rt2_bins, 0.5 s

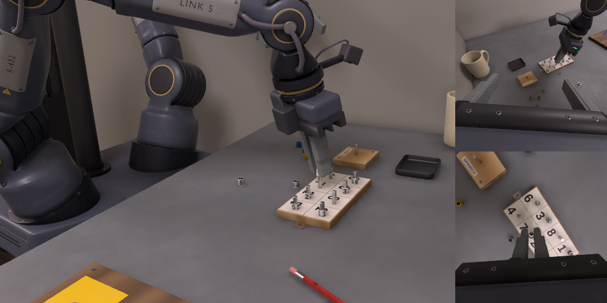R 528 42 49, 11 24 -97, 91 -42 0, 9. L 358 240 215, 81 -34 -47, -43 -90 -10, 110. Camera 858 -542 318, -62 71 -34, 76 64 -6

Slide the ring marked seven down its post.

0 128 128 113 128 128 128 241 128 128 128 128 128 128 0
